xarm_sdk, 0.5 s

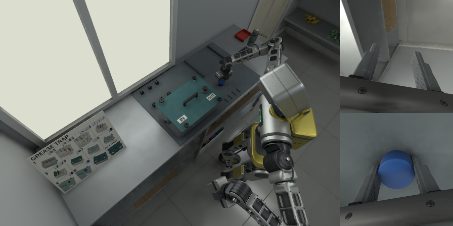R 249 -472 27, 0 0 -100, -80 -60 0, 48. L 290 365 262, 29 -11 -95, -54 80 -26, 50. Base. Camera 460 562 1219, 8 -50 -86, -98 -18 1
right.set_servo_cartesian([249.2, -472.0, 26.9, 180.0, 0.0, -53.2])
right.set_gripper_position(369)
left.set_servo_cartesian([289.6, 365.4, 261.6, -164.9, 9.8, -143.7])
left.set_gripper_position(383)
base.move(0.0, 0.0, 0.0)

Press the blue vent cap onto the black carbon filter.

right.set_servo_cartesian([260.1, -454.7, 98.6, 180.0, 0.1, -53.2])
right.set_gripper_position(297)
left.set_servo_cartesian([289.6, 365.3, 261.8, -164.9, 9.8, -143.7])
base.move(0.0, 0.1, 0.0)
